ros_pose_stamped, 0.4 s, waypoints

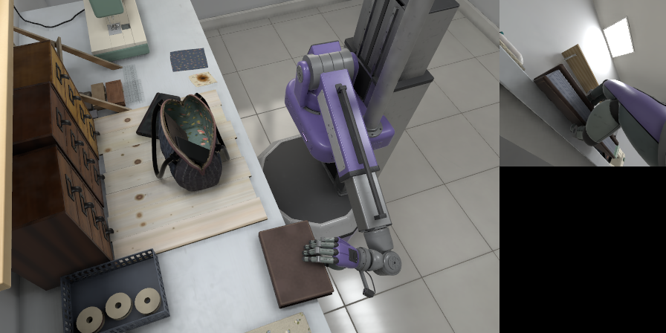R 312 511 18, 87 -40 -30, 31 -2 95, 34, tips 15 24 122, 21 74 123, 4 72 123, -12 68 120, -27 65 108. Camera 575 785 1016, -17 -52 -84, -95 32 0
pose: {position: {x: 0.3122, y: 0.5105, z: 0.0178}, orientation: {x: 0.653, y: 0.470, z: 0.291, w: 0.517}}
gripper: {position: 0.0336}
thumb: {thumb_x: 0.0152, thumb_y: 0.0243, thumb_z: 0.1223}
index: {index_x: 0.0212, index_y: 0.0741, index_z: 0.1229}
middle: {middle_x: 0.0042, middle_y: 0.0718, middle_z: 0.1227}
ring: {ring_x: -0.0125, ring_y: 0.0684, ring_z: 0.1196}
little: {little_x: -0.0271, little_y: 0.0649, little_z: 0.1076}

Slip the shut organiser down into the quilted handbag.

pose: {position: {x: 0.3126, y: 0.5102, z: 0.0176}, orientation: {x: 0.654, y: 0.470, z: 0.292, w: 0.517}}
gripper: {position: 0.0143}
thumb: {thumb_x: 0.0216, thumb_y: 0.0695, thumb_z: 0.0978}
index: {index_x: 0.0200, index_y: 0.0467, index_z: 0.1159}
middle: {middle_x: 0.0048, middle_y: 0.0533, middle_z: 0.1177}
ring: {ring_x: -0.0115, ring_y: 0.0602, ring_z: 0.1175}
little: {little_x: -0.0270, little_y: 0.0664, little_z: 0.1076}
